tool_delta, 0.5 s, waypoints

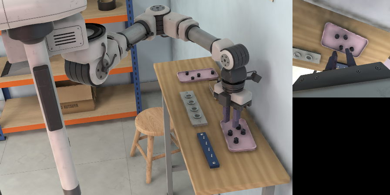R 218 721 998, 0 100 0, 61 0 -79, 27. Base. Camera 1579, -4 52 85, 100 7 0

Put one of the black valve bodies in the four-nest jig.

R499499534500500500501 B500500500
